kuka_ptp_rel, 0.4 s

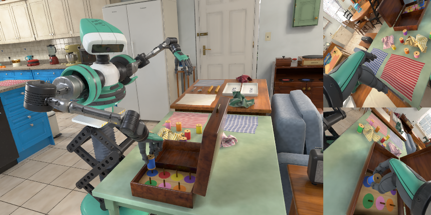R joints -45 105 37 94 136 -62 -82, 458 -349 99, 0 0 -100, 18 98 0, 24, tips 15 25 124, 24 63 125, 6 65 125, -10 42 56, -22 42 51. L joints 98 98 -63 121 110 -75 -9, 399 336 304, 0 0 -100, -82 57 0, 96, tips 15 12 123, 21 -106 124, 4 -106 125, -13 -107 122, -28 -104 102. Torso joints 218. Base. Camera 815 -1042 564, -37 87 -32, 93 36 -9

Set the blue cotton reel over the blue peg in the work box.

R: PTP_REL {A1 -1.25, A2 0.34, A3 -0.24, A4 -0.26, A5 0.48, A6 1.15, A7 -1.05}
R: GRIP(8.7)
